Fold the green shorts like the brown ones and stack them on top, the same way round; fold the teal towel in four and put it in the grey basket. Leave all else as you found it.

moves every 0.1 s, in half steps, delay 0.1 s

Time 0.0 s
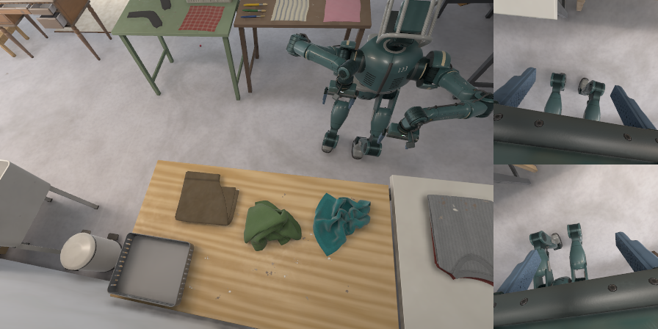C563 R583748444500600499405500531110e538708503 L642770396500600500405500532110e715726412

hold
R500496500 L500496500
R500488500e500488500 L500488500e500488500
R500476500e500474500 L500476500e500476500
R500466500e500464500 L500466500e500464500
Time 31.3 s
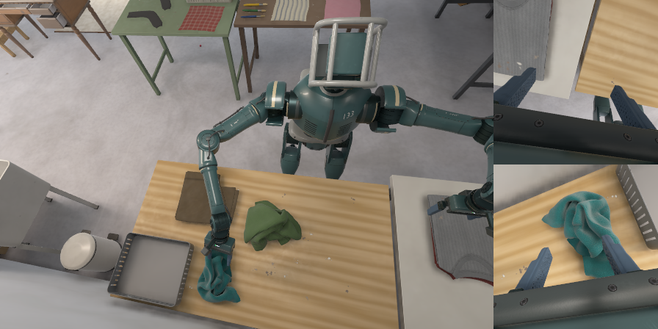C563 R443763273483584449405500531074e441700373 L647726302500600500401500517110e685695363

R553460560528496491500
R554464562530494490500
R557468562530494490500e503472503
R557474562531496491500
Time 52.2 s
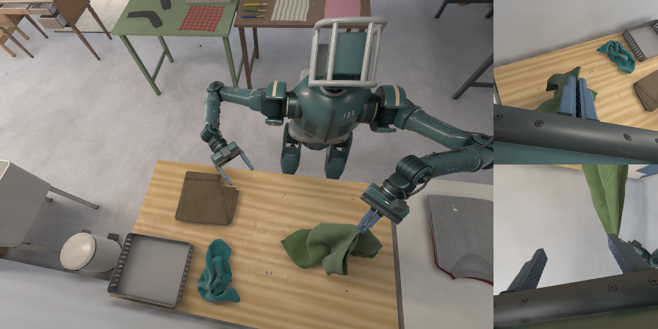C563 R471715342556521420581503558090e440725458 L561689285449566445428501569003e656680337

L503426503489496509500
L501428504489498509500
L504428504490498507500e497474511
L504430504492496509500e496472513
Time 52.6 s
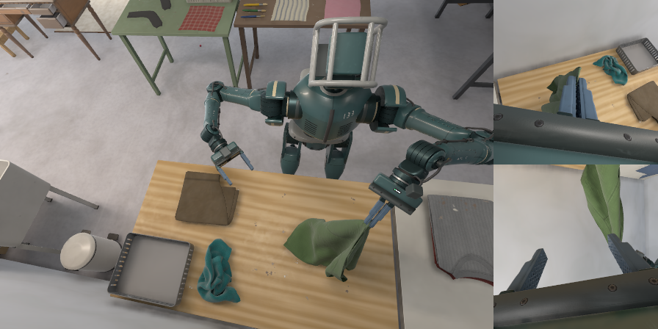C563 R471715342556521420581503558090e440725458 L562673286446558440426501567003e656676339

L501428504490496510500
L501428504489496509500
L503426506490496507500
L501434504493498507500
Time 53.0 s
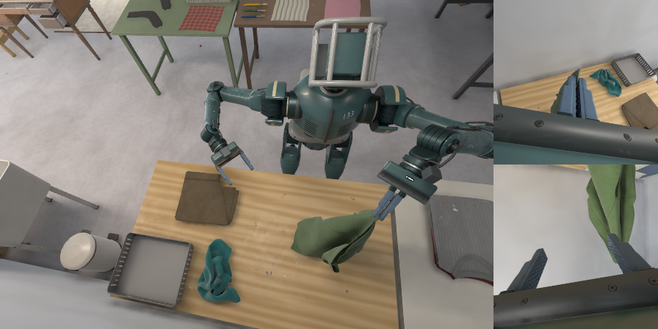C563 R471715342556521420581503558090e440726458 L562660286444552435424501566003e654670341

L501442504493498507500
L503454503492498506500
L500466503493498504500
L499482501
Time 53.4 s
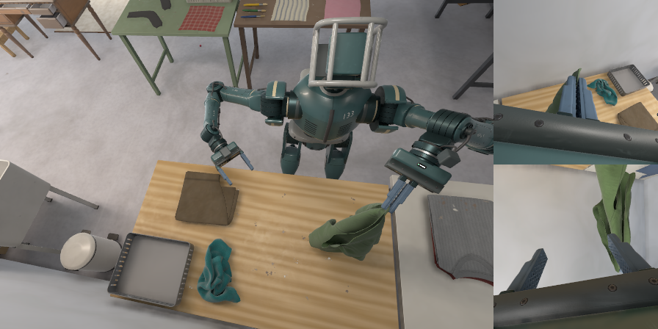C563 R471715342556521420581503558090e440726458 L563645287443545431423501564003e652667342

L500494500
hold
hold
hold
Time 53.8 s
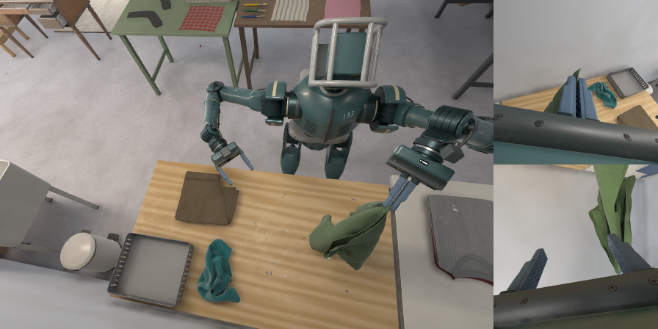C563 R471715342556521420581503558090e440726458 L563643287443543430423501564003e651666342

hold
hold
hold
hold
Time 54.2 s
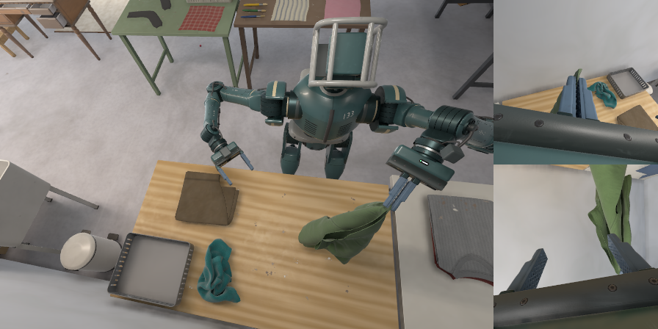C563 R471715342556521420581503558090e440726458 L563643287443543430423501564003e651666342

hold
hold
hold
hold
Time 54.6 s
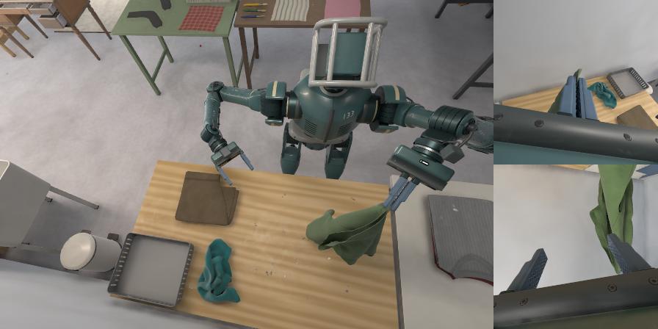C563 R471715342556521420581503558090e440726458 L563643287443543430423501564003e651666342

hold
hold
hold
hold
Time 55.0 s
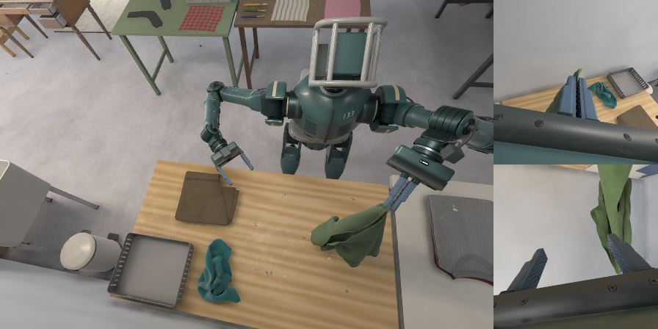C563 R471715342556521420581503558090e440726458 L563643287443543430423501564003e651666342

hold
hold
hold
hold
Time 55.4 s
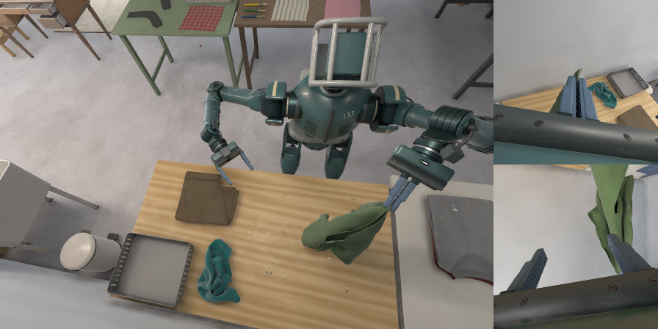C563 R471715342556521420581503558090e440726458 L563643287443543430423501564003e651666342

hold
hold
hold
hold
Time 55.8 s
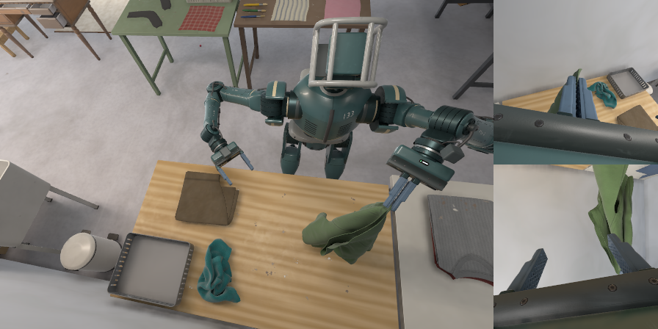C563 R471715342556521420581503558090e440726458 L563643287443543430423501564003e651666342

hold
hold
hold
hold
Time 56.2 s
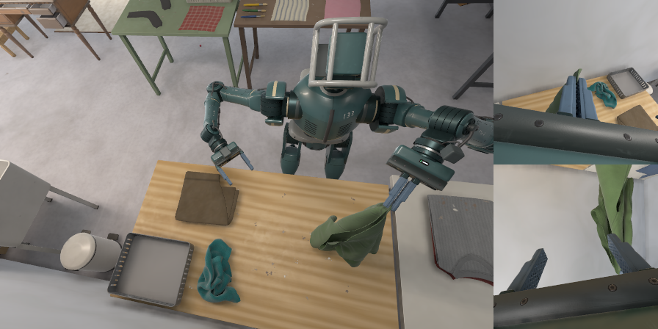C563 R471715342556521420581503558090e440726458 L563643287443543430423501564003e651666342

hold
hold
hold
hold
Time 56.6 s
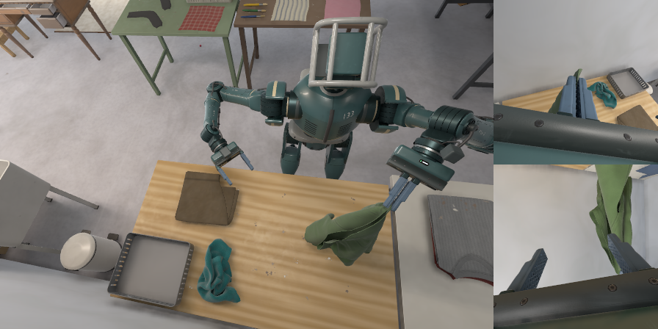C563 R471715342556521420581503558090e440726458 L563643287443543430423501564003e651666342

hold
hold
hold
hold
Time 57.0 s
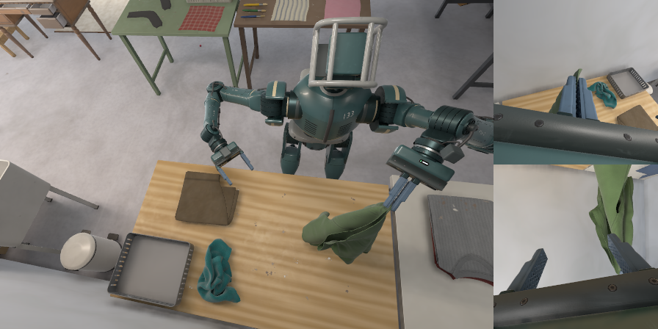C563 R471715342556521420581503558090e440726458 L563643287443543430423501564003e651666342

hold
hold
hold
hold
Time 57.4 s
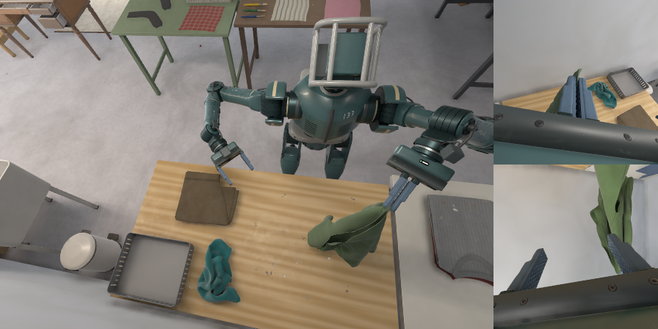C563 R471715342556521420581503558090e440726458 L563643287443543430423501564003e651666342

hold
hold
hold
hold
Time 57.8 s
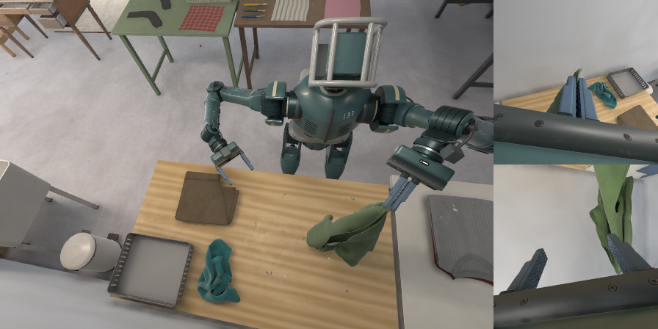C563 R471715342556521420581503558090e440726458 L563643287443543430423501564003e651666342

hold
hold
hold
hold
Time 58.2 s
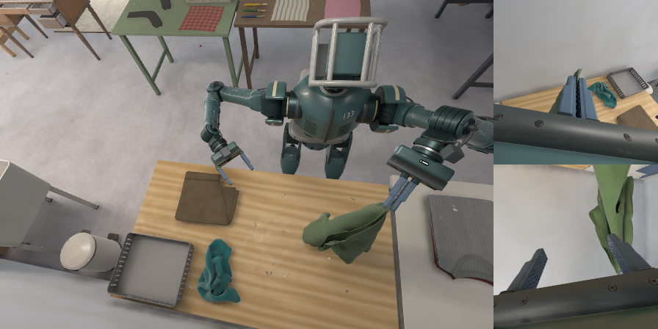C563 R471715342556521420581503558090e440726458 L563643287443543430423501564003e651666342

hold
hold
hold
hold
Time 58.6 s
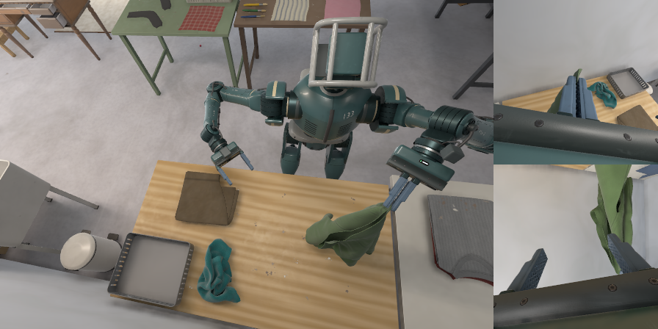C563 R471715342556521420581503558090e440726458 L563643287443543430423501564003e651666342

hold
hold
hold
hold
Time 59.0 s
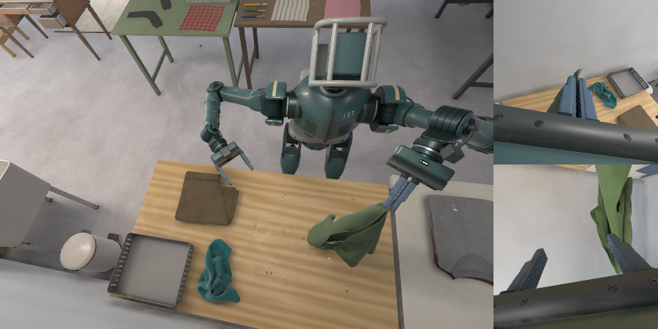C563 R471715342556521420581503558090e440726458 L563643287443543430423501564003e651666342

hold
hold
hold
hold
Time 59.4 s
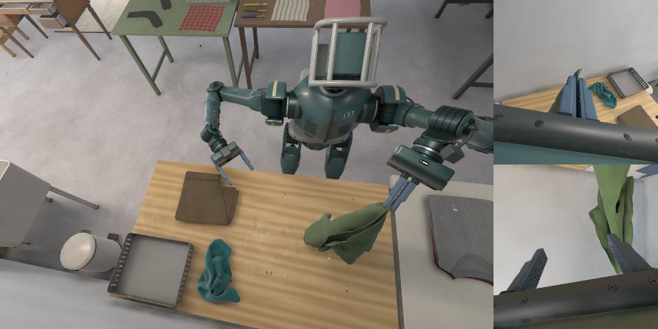C563 R471715342556521420581503558090e440726458 L563643287443543430423501564003e651666342

hold
hold
hold
hold
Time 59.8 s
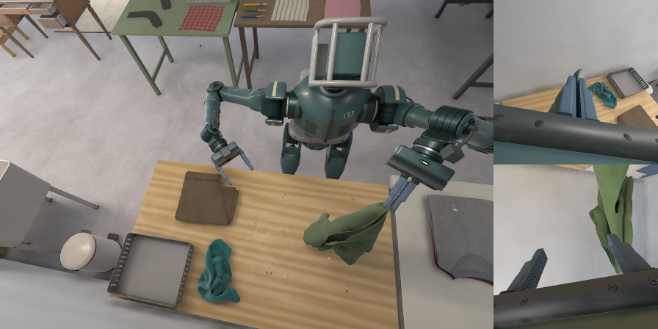C563 R471715342556521420581503558090e440726458 L563643287443543430423501564003e651666342

hold
hold
hold
hold
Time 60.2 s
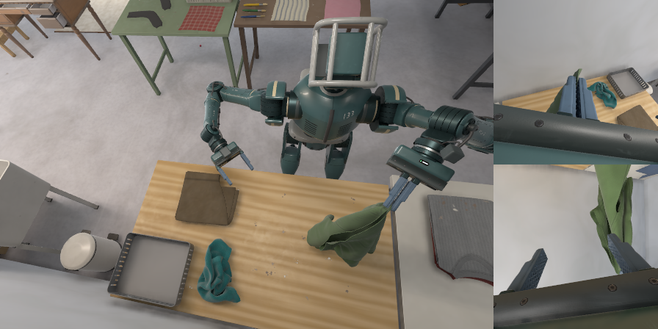C563 R471715342556521420581503558090e440726458 L563643287443543430423501564003e651666342

hold
hold
hold
hold
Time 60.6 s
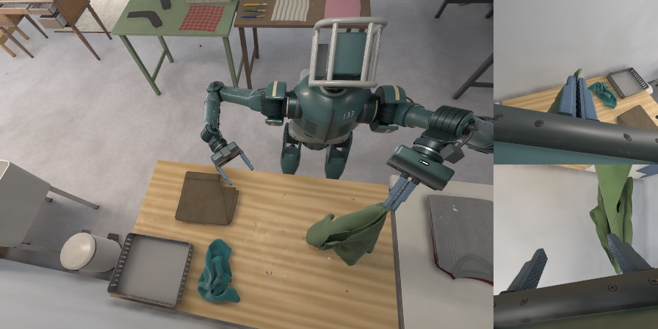C563 R471715342556521420581503558090e440726458 L563643287443543430423501564003e651666342

hold
hold
hold
hold
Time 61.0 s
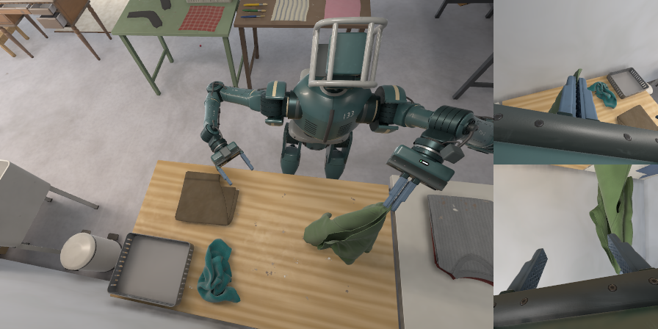C563 R471715342556521420581503558090e440726458 L563643287443543430423501564003e651666342

hold
hold
hold
hold
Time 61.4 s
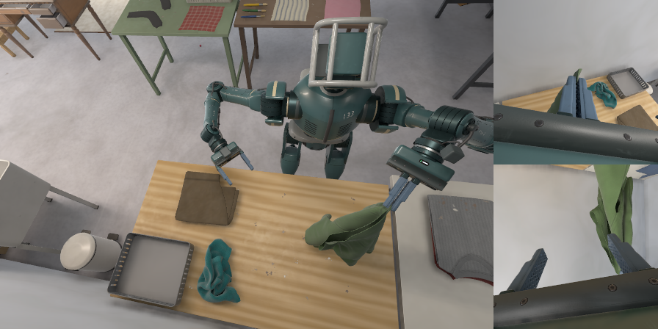C563 R471715342556521420581503558090e440726458 L563643287443543430423501564003e651666342

hold
hold
hold
hold
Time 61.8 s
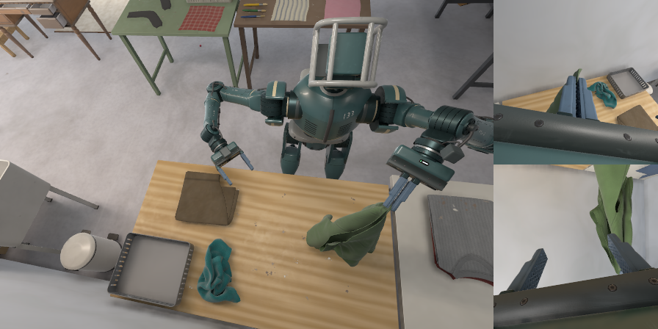C563 R471715342556521420581503558090e440726458 L563643287443543430423501564003e651666342

hold
hold
hold
hold
